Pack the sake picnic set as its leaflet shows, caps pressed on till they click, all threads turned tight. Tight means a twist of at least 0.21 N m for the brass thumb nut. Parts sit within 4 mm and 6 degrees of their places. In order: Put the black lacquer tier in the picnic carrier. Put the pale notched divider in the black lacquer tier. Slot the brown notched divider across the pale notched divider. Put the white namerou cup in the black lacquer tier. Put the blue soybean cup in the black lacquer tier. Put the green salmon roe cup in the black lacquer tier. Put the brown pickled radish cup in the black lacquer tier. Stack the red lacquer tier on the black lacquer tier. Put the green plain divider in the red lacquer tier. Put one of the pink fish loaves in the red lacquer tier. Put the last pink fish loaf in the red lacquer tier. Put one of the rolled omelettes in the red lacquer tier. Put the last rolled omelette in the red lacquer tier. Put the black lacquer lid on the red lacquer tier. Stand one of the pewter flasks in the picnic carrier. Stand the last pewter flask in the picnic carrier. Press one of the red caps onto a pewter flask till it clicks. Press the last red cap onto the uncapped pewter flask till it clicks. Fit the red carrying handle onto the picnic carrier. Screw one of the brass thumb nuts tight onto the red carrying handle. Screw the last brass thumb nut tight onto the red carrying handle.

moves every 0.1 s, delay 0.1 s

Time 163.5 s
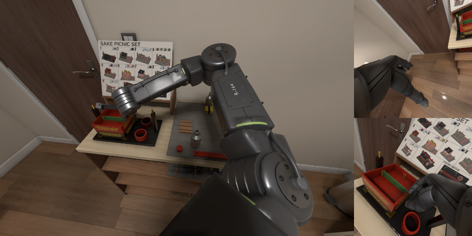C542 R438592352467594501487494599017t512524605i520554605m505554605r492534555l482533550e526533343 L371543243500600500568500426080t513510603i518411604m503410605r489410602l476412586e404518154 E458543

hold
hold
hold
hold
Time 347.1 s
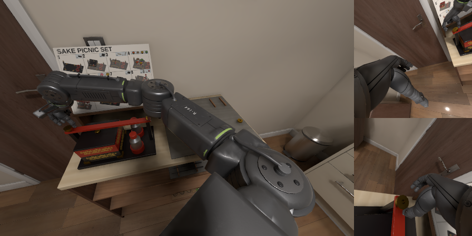C542 R386588335499600500404499529054t510506604i520572605m505573605r492534555l482532550e484551328 L372544242500600500568500426080t513510603i518411604m503410605r489410602l476412586e406518154 E458543

R493499482
R487499488
R483499493
R483500501t500502500
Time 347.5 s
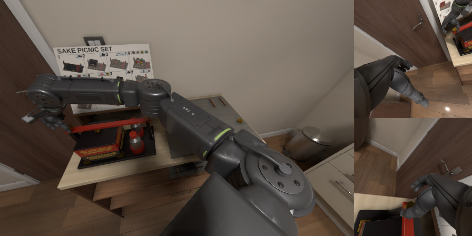C542 R383587329500600500404500529058t515502604i520572605m505573605r492534555l482532550e480551325 L372544243500600500568500426080t513510603i518411604m503410605r489410602l476412586e407518154 E458543

R485499508t499504501
R490500515t498504501
R496499519t496505500
R504500521t494505500
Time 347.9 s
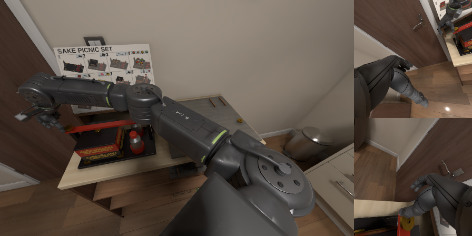C542 R378587332500600500404500529056t519504605i520572605m505573605r492534555l482532550e476551321 L372544243500600500568500426080t513510603i518411604m503410605r489410602l476412586e407518155 E458543

R511500520t491503500
R518500515t491500500
R522500508500500500500t490496499
R522499498t498496499
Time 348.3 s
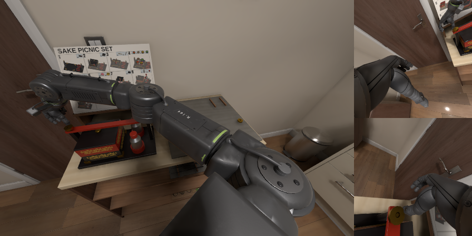C542 R381587338500600500404500530049t511511605i520572605m505573605r492534555l482532550e477551322 L372544243500600500568500426080t513510603i518411604m503410605r489410602l476412586e407518155 E458543

R519499490t501496500
R513499484t503497500e512496510
R507500481
R500499481t503500500
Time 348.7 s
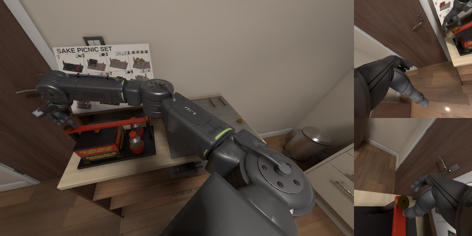C542 R386587335500600500404500530054t510506604i520572605m505573605r492534555l482532550e484551328 L372544243500600500568500426080t513510603i518411604m503410605r489410602l476412586e407518154 E458543

R493499482t504501500
R487499487
R483499493t504504501
R482499501
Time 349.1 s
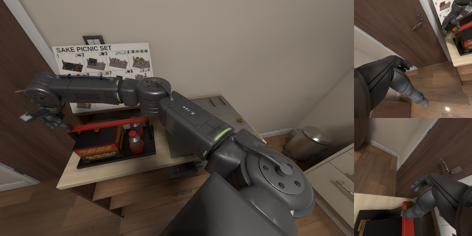C542 R383586329500600500404500529057t513503604i520572605m505573605r492534555l482532550e482549327 L371543243500600500568500426080t513510603i518411604m503410605r489410602l476412586e407517155 E458543

R484499509t500505501
R490500515
R496500519
R504500520t496502499
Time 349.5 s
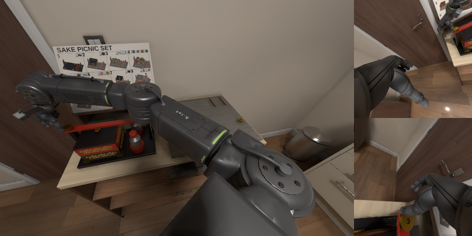C542 R378586333500600499404500530052t518508605i520572605m505573605r492534555l482532550e475550319 L372543243500600500568500426080t513510603i518411604m503410605r489410602l476412586e407517155 E458543

R511500519t493500499
R517499513
R522499506t495494500
R522499498t498494500
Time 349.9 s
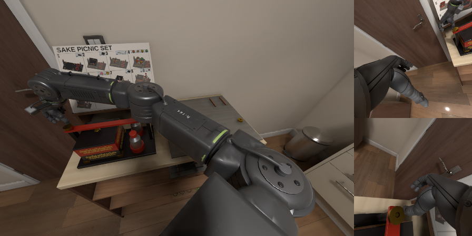C542 R381586338500600500404500530048t512511604i520572605m505573605r492534555l482532550e477550321 L372543243500600500568500426080t513510603i518411604m503410605r489410602l476412586e407517155 E458543

R520499491
R514499485t501497500
R508499482t502499500
R504500486t502500500
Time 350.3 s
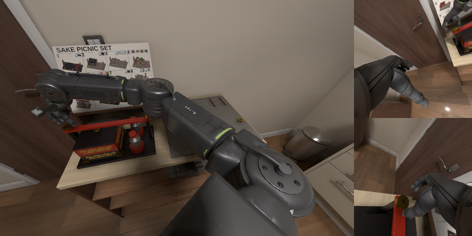C542 R386586335500600500404500530055t510505604i520572605m505573605r492534555l482532550e484551328 L372543243500600500568500426080t513510603i518411604m503410605r489410602l476412586e407517154 E458543

Rt503501500
hold
R502499499t502502500
hold
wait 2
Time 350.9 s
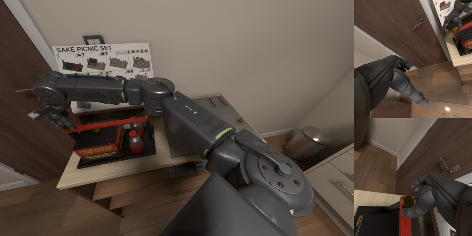C542 R387586332500600500404500529054t512505604i520572605m505573605r492534555l482532550e484551329 L372543243500600500568500426080t513510603i518411604m503410605r489410602l476412586e407517155 E458543

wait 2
R508499498500494500500t500501500i500494500m501495500e506498505
R514498496500486500500
R514498496500470500500m500495500
R509499497500454500500t500505500i500499500m500499499
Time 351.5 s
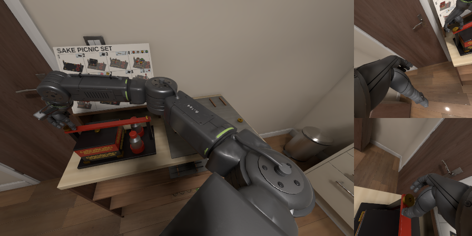C542 R390587331500600500401500515049t513506604i520567605m506568605r492534555l482532550e488551332 L372544243500600500568500426080t513510603i518411604m503410605r489410602l476412586e407518155 E458543

R503499499500443500500t500510500i500497500m500497499r500500499l500501498
R501500500500442501500t500505500i500499500m500499500r500499500l501500500
R501500499499458501500t500503500i500498500m500498500
R502500499500477502500t500499500i500501500m500500501r500500501l500500501
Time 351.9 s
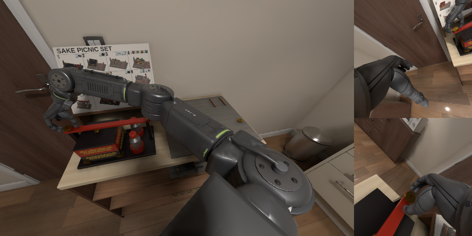C542 R390587331501600500411501455040t513513604i520565605m505566605r492534555l482533550e481555326 L372544243500600500568500426080t513510603i518411604m503410605r489410602l476412586e407518154 E458543

R502499499500492501500
hold
hold
hold
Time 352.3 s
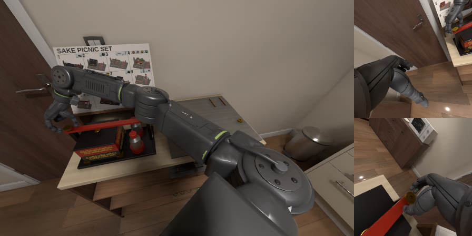C542 R390587331500600500414500449041t513512604i520566605m505566606r492534556l482533550e479555324 L372544243500600500568500426080t513510603i518411604m503410605r489410602l476412586e407518154 E458543

hold
hold
Rt500503500i500497500m500496499
Rt500505500i500495500m500494499
Rm500495500
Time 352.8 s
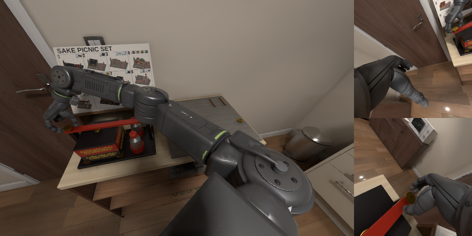C542 R390587331500600500414500449039t513513604i520565605m505564605r492534556l482533550e479555324 L372544243500600500568500426080t513510603i518411604m503410605r489410602l476412586e407518154 E458543

Rt500504500i500496500m500496500
Rt500504500i500496500m500496500
Rt500504500i500496500m500495500
Rt500504500i500496500m500495500
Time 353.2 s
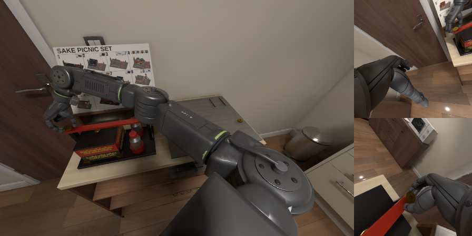C542 R390587331500600500414500449028t513518604i520559605m505559605r492534556l482533550e479555324 L372544243500600500568500426080t513510603i518411604m503410605r489410602l476412586e407518154 E458543

Rt500501500i500496500m500495500
Rt500499500i500496500m499500500
Rt500504499i500499500m500498499
Rt501513497i499497499m500495498r500500498l501500498
Rt502519495i499494498m500492497
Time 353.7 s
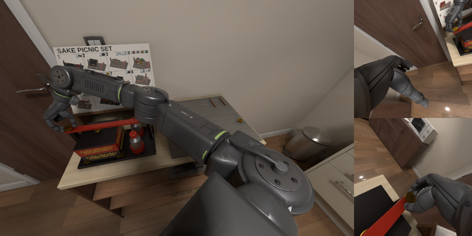C542 R390587331500600500414500449024t513519604i520556605m505556605r492534556l482533550e479555324 L372544243500600500568500426080t513510603i518411604m503410605r489410602l476412586e407518154 E458543

R503499500500501500500t501514497m500494498r500500497
R502499499500507500500m500493498l501500498
R502499499500515500500r500500498
R502499499500521500500t502513497r500500498l500500498
